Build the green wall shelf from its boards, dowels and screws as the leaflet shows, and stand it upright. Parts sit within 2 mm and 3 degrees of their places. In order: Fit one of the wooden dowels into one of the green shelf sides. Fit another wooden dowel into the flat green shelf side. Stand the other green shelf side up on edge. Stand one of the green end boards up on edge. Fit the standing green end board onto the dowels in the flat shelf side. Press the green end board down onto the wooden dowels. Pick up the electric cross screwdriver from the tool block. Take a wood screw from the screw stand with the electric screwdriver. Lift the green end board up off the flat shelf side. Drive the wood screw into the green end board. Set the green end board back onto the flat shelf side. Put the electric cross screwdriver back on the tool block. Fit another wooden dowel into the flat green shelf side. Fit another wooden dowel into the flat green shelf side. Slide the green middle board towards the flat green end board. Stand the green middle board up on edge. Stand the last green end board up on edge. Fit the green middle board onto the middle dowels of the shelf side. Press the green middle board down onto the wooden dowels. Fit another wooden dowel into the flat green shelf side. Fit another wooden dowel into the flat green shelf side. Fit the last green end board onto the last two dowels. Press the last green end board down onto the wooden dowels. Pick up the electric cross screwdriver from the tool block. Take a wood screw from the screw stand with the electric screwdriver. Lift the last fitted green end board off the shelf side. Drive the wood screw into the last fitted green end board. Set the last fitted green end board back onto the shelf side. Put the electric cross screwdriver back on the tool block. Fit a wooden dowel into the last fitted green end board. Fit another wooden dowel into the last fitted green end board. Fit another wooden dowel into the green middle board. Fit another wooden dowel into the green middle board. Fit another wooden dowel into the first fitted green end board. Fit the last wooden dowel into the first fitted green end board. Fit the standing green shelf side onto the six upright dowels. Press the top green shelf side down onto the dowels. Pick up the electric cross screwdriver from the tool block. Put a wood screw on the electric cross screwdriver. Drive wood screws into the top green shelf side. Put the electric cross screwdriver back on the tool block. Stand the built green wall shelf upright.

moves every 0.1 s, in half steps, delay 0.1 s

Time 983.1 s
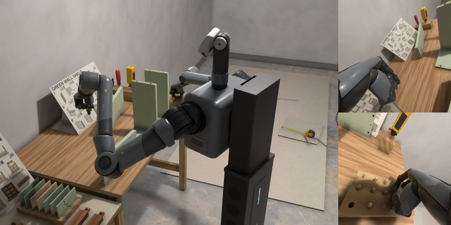C529 R512764771500600500427500568000t516536607i525553609m506544566r487541557e585702685 L409696609500600500555500417000t523457581i523453624m506456575r487460567e443705523

Rm500501498r500501499
hold
hold
hold
hold
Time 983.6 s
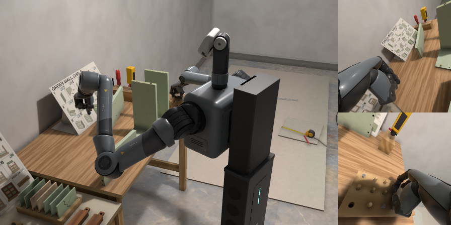C529 R512764771500600500427500568000t516536607i525553609m506545564r487542557e585702685 L409696609500600500555500417000t523457581i523453624m506456575r487460567e443705523

hold
hold
hold
hold
hold
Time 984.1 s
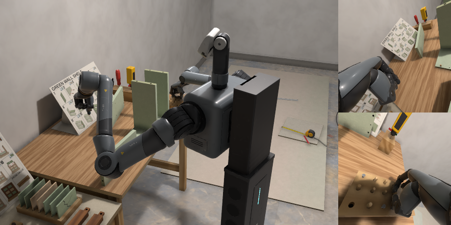C529 R512764771500600500427500568000t516536607i525553609m506545564r487542557e585702685 L409696609500600500555500417000t523457581i523453624m506456575r487460567e443705523

hold
hold
hold
hold
hold
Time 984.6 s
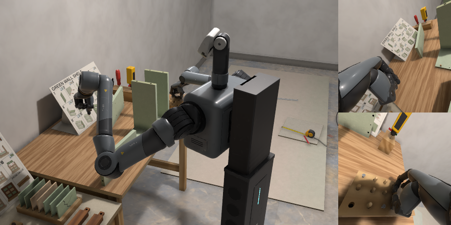C529 R512764771500600500427500568000t516536607i525553609m506545564r487542557e585702685 L409696609500600500555500417000t523457581i523453624m506456575r487460567e443705523

hold
hold
hold
Rt503508496r500501500
hold
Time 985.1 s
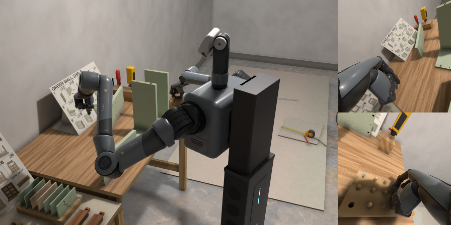C529 R512764771500600500427500568000t516536607i525553609m506545564r486542557e585702685 L409696609500600500555500417000t523457581i523453624m506456575r487460567e443705523

hold
hold
hold
hold
hold
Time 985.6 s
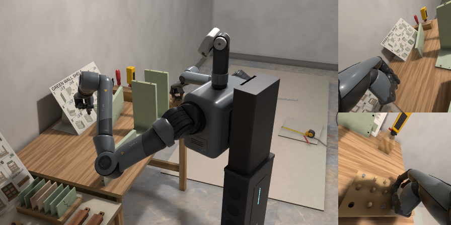C529 R512764771500600500427500568000t517536607i525554609m506545564r486543557e585702685 L409696609500600500555500417000t523457581i523453624m506456575r487460567e443705523

hold
hold
hold
hold
hold
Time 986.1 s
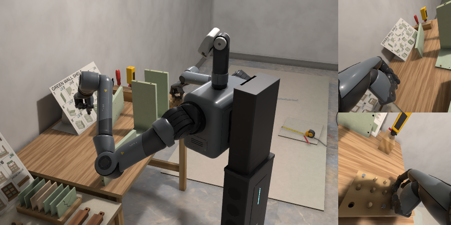C529 R512764771500600500427500568000t517536607i525554609m506545564r486543557e585702685 L409696609500600500555500417000t523457581i523453624m506456575r487460567e443705523

hold
hold
hold
hold
hold
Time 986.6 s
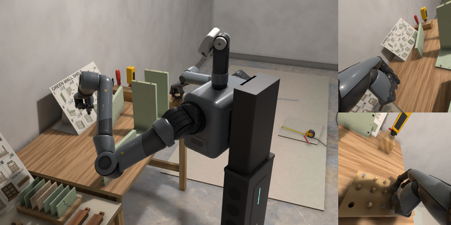C529 R512764771500600500427500568000t517536607i525554609m506545564r486543557e585702685 L409696609500600500555500417000t523457581i523453624m506456575r487460567e443705523

hold
hold
hold
hold
hold
